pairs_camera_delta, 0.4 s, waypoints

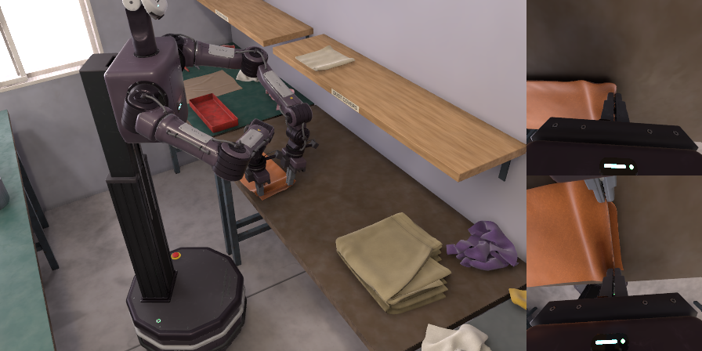R -11 60 1851, 9 75 66, 44 56 -70, 2. L 100 22 1892, -11 83 55, 44 54 -72, 2. Base. Camera 1176, -7 -80 -59

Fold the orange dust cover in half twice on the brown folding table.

R: position x=+3 y=+10 z=-2 rotation rx=+2.9 ry=-2.8 rz=+2.8 grip=+3 | L: position x=+4 y=+7 z=-2 rotation rx=+2.1 ry=-0.6 rz=+0.6 grip=-2 | base forward=+0 left=+0 turn_left=+0.0
